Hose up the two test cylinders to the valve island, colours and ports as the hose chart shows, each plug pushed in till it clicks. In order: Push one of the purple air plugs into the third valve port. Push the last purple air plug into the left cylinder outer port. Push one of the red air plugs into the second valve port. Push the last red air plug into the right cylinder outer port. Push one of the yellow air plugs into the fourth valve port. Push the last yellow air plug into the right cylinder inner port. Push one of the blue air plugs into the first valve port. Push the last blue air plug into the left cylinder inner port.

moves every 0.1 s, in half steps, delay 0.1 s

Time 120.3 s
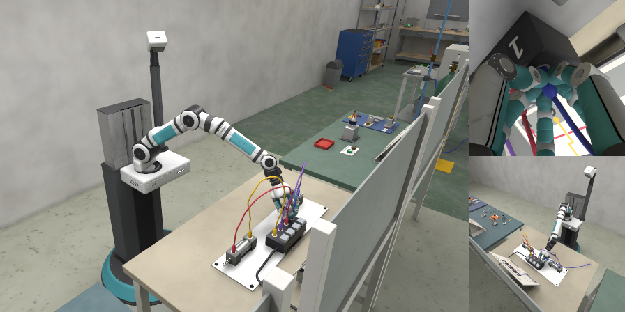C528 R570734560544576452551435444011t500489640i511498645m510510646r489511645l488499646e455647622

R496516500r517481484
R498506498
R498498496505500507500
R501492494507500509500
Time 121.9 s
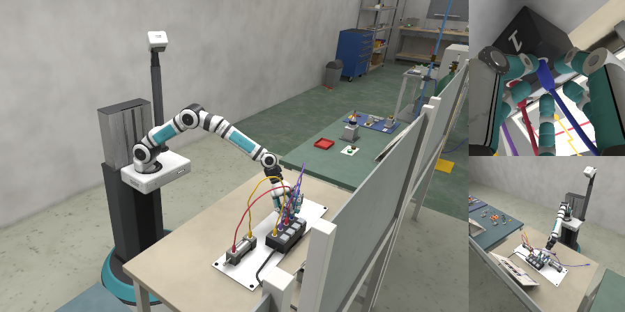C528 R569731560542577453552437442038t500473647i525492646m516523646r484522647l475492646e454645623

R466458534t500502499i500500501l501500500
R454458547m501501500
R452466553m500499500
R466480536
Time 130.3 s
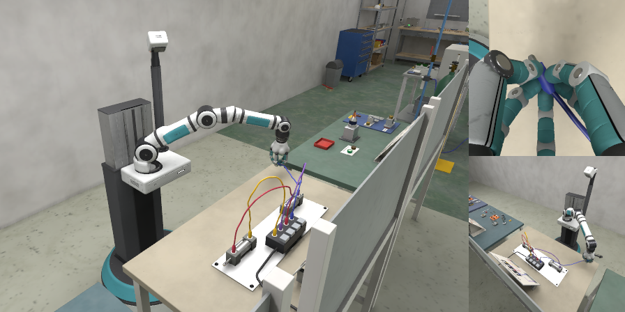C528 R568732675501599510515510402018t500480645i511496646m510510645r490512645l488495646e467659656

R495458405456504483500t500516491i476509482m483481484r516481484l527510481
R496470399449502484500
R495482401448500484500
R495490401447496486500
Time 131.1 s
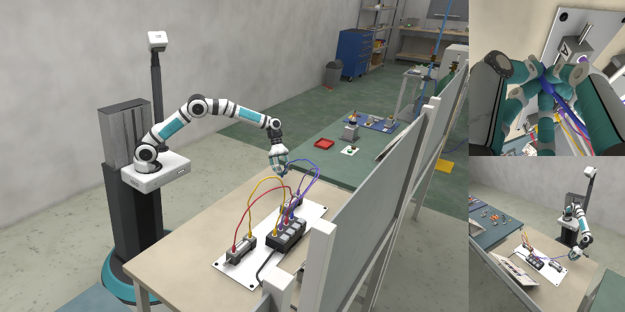C528 R568724631523581446513442420017t500480645i511496646m510510645r490512645l488495647e456644654

R495502383454486495500
R496502381462490496500
R496502381470494497500
R496500395482496498500
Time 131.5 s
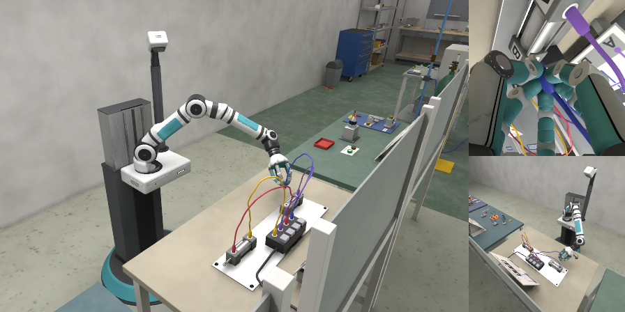C528 R568724606531561427517421441017t500480645i511496646m510510645r490512645l488495647e456642649

R496500413492500499500
R496498433
R496498451
R497498473
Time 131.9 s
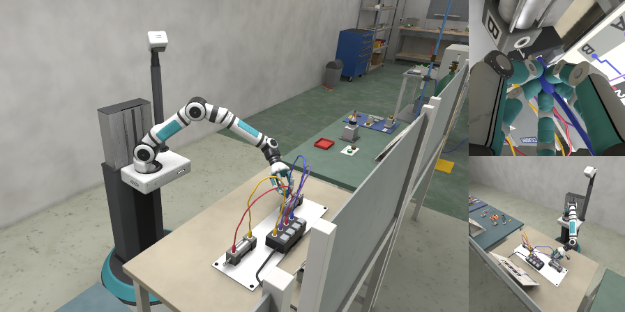C528 R568724588531556424517418446017t500480645i511496646m510510645r490512645l488495647e457643643

hold
hold
hold
hold
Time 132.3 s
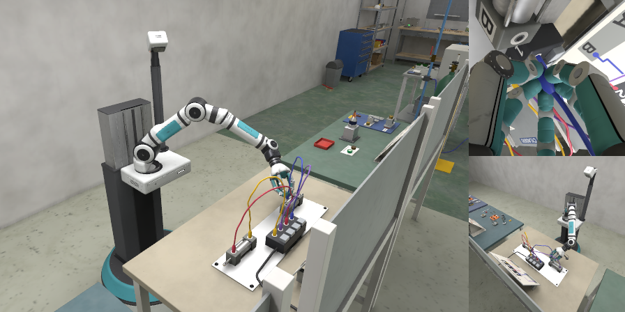C528 R568724586532556424516418446017t500480645i511496646m510510645r490512645l488495647e457644641

hold
R496512498
R496524498
R498526498
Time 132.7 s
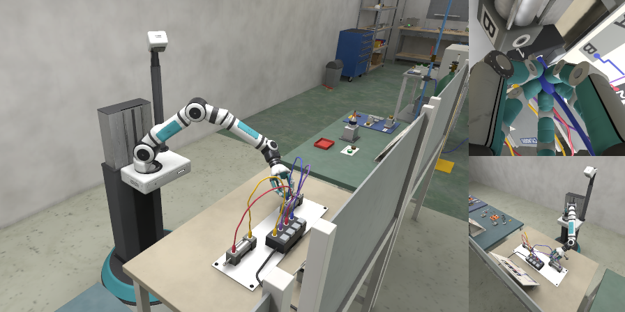C528 R568726586531556424516418446017t500480645i511496646m510510645r490512645l488495647e457644641

R498516500
R496508500
R496504500
R498506500
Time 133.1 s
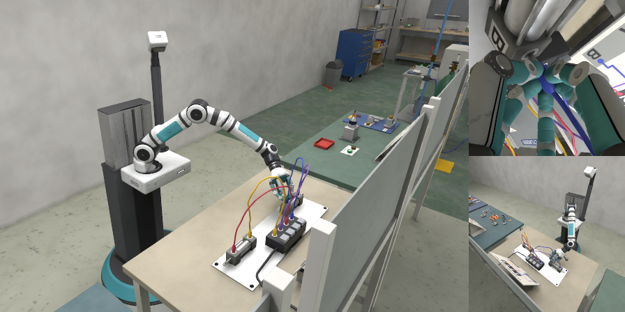C528 R568730586531556424516417446017t500480645i511496646m510510645r490512645l488495647e458646641

R498508500
R498512500
R498514500
R498512500
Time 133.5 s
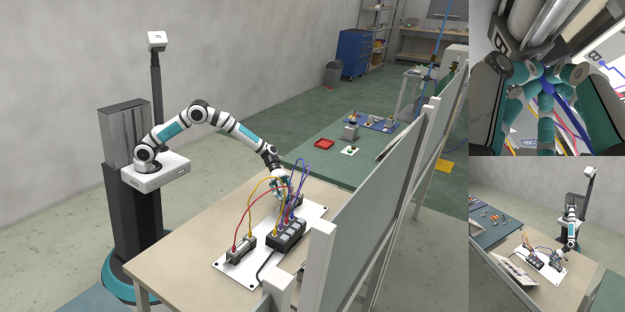C528 R568732586532556423516417446017t500480645i511496646m510510646r490512645l488496647e459646641

hold
hold
hold
hold
R498508496513500506500
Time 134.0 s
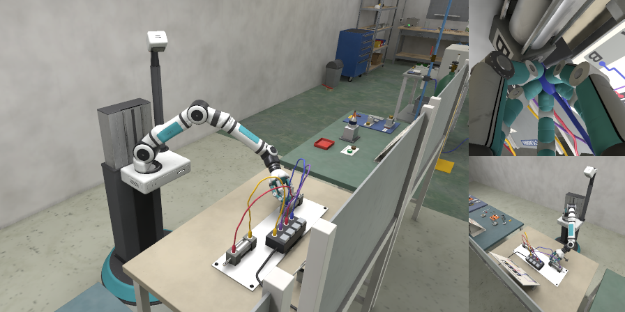C528 R568732586532556423516417446017t500481645i511496646m511511646r490512645l488496646e459647641

R499508494527500511500
R499506494533500512500
R499506494533500514500
R499508490533500514500
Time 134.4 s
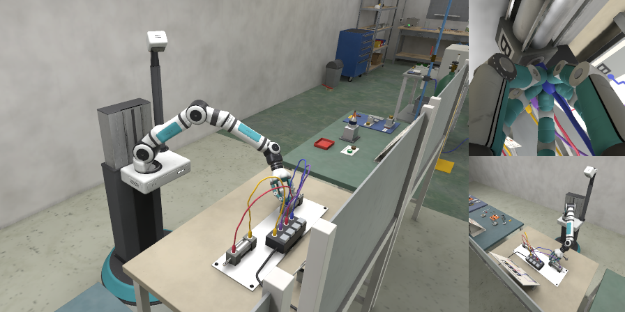C528 R568732586527570434521429433012t500488641i511496646m511510646r490512645l488496647e459646639

R499510490531500512500
R499520494t500507496i475509482m483481483r516481484l527509480
R498530498i475509482
R496536500498500502500
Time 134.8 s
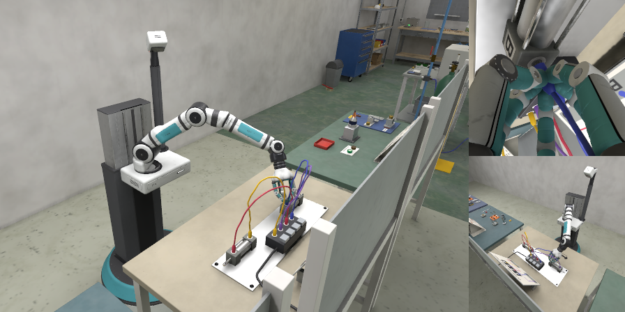C528 R568732585523581446525441423011t500489640i511496646m511510645r490511645l488496647e459648635

R496540502494500499500
R496540502492500499500t500505497
R494540501490500499500
R494538503490500499500
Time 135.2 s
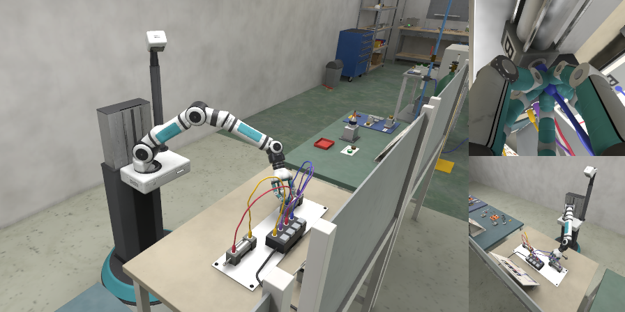C528 R568732586525576440523436427011t500491640i511497646m511511646r491513645l488497646e459647636

R494534501490500499500
R496520500496500500500
R496508498504500502500
R498502496509500505500
